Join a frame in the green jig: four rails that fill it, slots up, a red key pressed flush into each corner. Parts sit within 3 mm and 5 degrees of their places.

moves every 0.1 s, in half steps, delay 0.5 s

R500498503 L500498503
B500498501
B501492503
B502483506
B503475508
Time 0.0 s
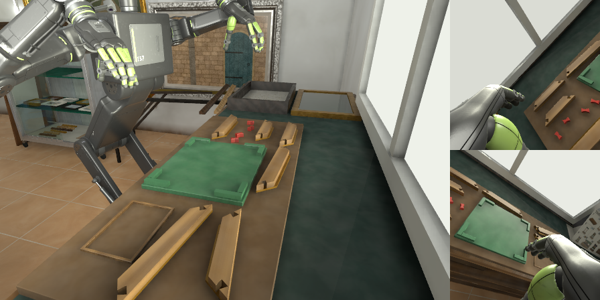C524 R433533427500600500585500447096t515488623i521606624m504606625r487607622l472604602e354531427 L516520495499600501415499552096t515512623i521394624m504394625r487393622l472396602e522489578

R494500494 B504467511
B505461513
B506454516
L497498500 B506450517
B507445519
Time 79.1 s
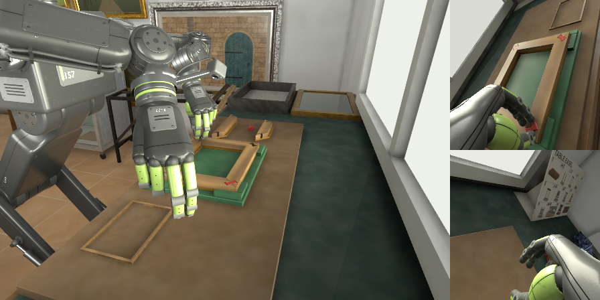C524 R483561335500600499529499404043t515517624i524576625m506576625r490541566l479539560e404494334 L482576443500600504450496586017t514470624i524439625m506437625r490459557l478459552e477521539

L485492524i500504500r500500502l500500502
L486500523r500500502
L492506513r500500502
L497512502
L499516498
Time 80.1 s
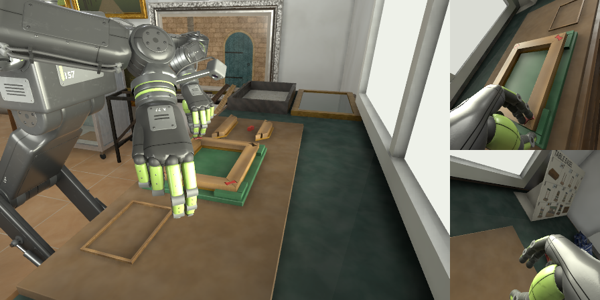C524 R483560335500600499529499404043t515517624i524576625m506576625r490541566l479539560e404494334 L479576447500600500449500586018t515470624i524437625m506437625r490460566l479461559e474522545

Li501494503m501494503
Li501493503m501492503
L495518508i501492503e502496496
L495498508i501491504m500491504
L511480517504496502500i501491503
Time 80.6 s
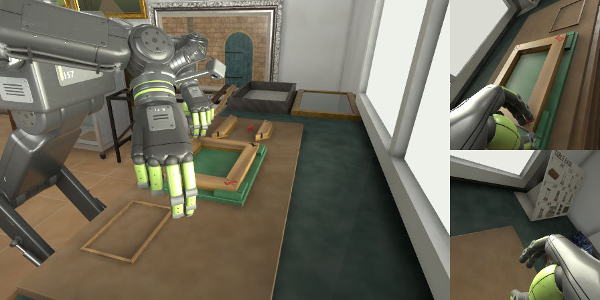C524 R482561335500600499529499404043t515517624i524576625m506576625r490541566l479539560e405494334 L480577446501600498449502586015t515470624i523440624m506440624r490460566l479461559e474523545

L538462533503486501500
L562460550503480501500i500502499m500502499
L577474562500478500500i500505498m500504498
L583490565500476500500m500504498
L586498566500476500500m500503499
L588498565500478500500
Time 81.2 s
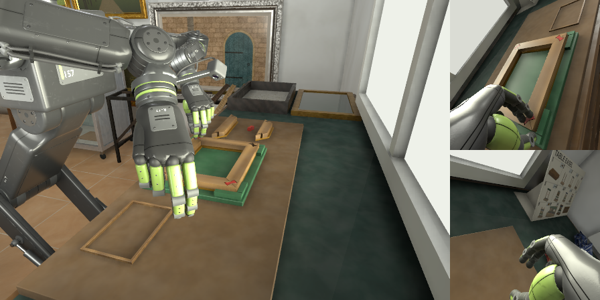C524 R483561335500600499529499404043t515517624i524576625m506576625r490541566l479539560e405493334 L482574449500600500447500585024t515470624i524431627m506431628r490460566l479461559e473519548

L586498566500478500500e484488520
L582506563502476499500
L578518561502476499500
L559530547500480500500
L535538527499486498500
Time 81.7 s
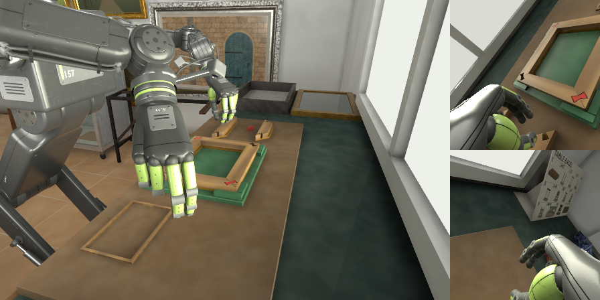C524 R483560335500600499529499404043t515517624i524576625m506576625r490541566l479539560e404493334 L503570466499600500430499572019t515470624i524436625m506436626r490460566l479461559e466516558

L514532510501492497500
L501514502502496499500
hold
hold
hold
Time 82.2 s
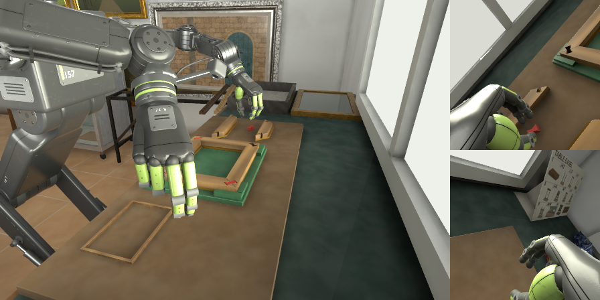C524 R483560335500600499529499404043t515517624i524576625m506576625r490541566l479539560e404493334 L523575481498600501417498556019t514470624i524436625m506436625r490460566l479461559e464517560

hold
hold
hold
hold
L499502498
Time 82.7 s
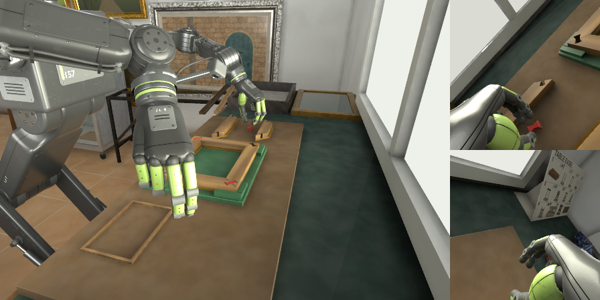C524 R483561335500600499529499404043t515517624i524576625m506576625r490541566l479539560e404493334 L524579482499600501416498554019t515470624i524436625m506436625r490460566l479461559e464518559

L500510500
L500516500
L497516499497502499500
L497514499
L498508501500500500500
L498504501
hold
Lm500499500
hold
